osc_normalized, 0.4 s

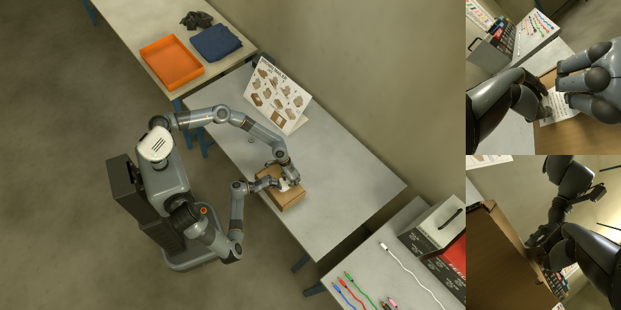R 561 -122 905, 73 -39 -56, 65 15 74, 0, tips 17 40 122, 24 52 125, 6 53 124, -14 59 121. L 627 -119 899, -1 1 -100, -39 92 1, 24, tips 17 -27 124, 25 -67 125, 6 -67 125, -14 -67 121. Base. Camera 162 -639 2438, 14 45 -88, 93 -36 -3

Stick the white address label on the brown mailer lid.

[0.000, 0.000, 0.000, 0.000, 0.000, 0.000, 1.00, 0.000, 0.000, 0.000, 0.000, 0.000, 0.000, 0.000, 0.000, 0.000, 0.000, 0.000, 0.000, -0.043, -0.007, -0.046, 0.000, 0.000, 0.000, 0.51, 0.000, 0.000, 0.000, 0.000, 0.000, 0.000, 0.000, 0.000, 0.000, 0.000, 0.000, 0.000, 0.000, 0.000, 0.000]
